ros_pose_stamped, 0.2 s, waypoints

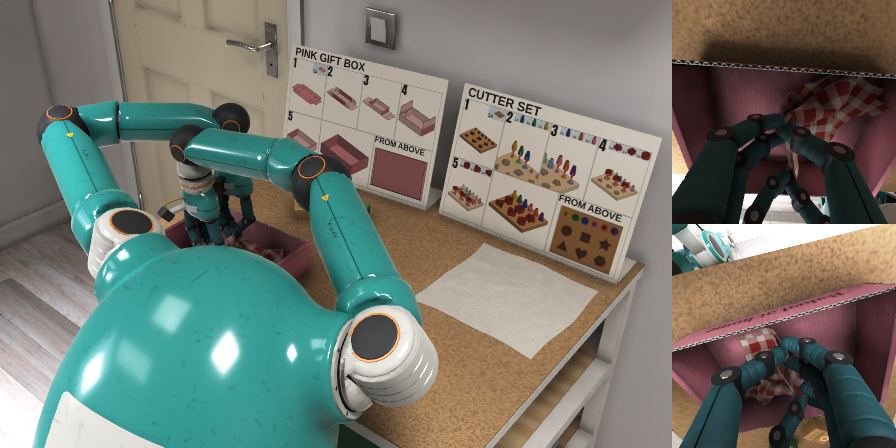R 350 309 75, 10 2 -99, 28 96 5, 0, tips 0 -6 144, 12 5 146, -12 6 146. L 433 312 71, -5 0 -100, -5 -100 0, 0, tips 0 3 143, 12 -8 142, -12 -4 147. Base. Camera -549 -569 897, 71 46 -53, 55 -84 0
right_pose: {position: {x: 0.3498, y: 0.3094, z: 0.0750}, orientation: {x: 0.141, y: 0.989, z: 0.019, w: 0.049}}
right_gripper: {position: 0.0000}
right_thumb: {thumb_x: 0.0000, thumb_y: -0.0059, thumb_z: 0.1436}
right_index: {index_x: 0.0115, index_y: 0.0054, index_z: 0.1457}
right_middle: {middle_x: -0.0115, middle_y: 0.0058, middle_z: 0.1461}
left_pose: {position: {x: 0.4332, y: 0.3124, z: 0.0706}, orientation: {x: -0.999, y: 0.027, z: 0.025, w: 0.000}}
left_gripper: {position: 0.0000}
left_thumb: {thumb_x: 0.0000, thumb_y: 0.0032, thumb_z: 0.1427}
left_index: {index_x: 0.0115, index_y: -0.0080, index_z: 0.1424}
left_middle: {middle_x: -0.0115, middle_y: -0.0041, middle_z: 0.1466}
base: {forward: 0.0000, left: 0.0000, turn_left: 0.000}

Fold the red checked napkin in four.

right_pose: {position: {x: 0.3497, y: 0.2975, z: 0.0920}, orientation: {x: 0.141, y: 0.989, z: 0.017, w: 0.047}}
right_thumb: {thumb_x: 0.0000, thumb_y: 0.0017, thumb_z: 0.1402}
right_index: {index_x: 0.0115, index_y: -0.0019, index_z: 0.1424}
right_middle: {middle_x: -0.0115, middle_y: -0.0023, middle_z: 0.1426}
left_pose: {position: {x: 0.4335, y: 0.3007, z: 0.0884}, orientation: {x: -0.999, y: 0.027, z: 0.026, w: 0.000}}
left_thumb: {thumb_x: 0.0000, thumb_y: -0.0159, thumb_z: 0.1307}
left_index: {index_x: 0.0115, index_y: -0.0011, index_z: 0.1399}
left_middle: {middle_x: -0.0115, middle_y: 0.0167, middle_z: 0.1351}
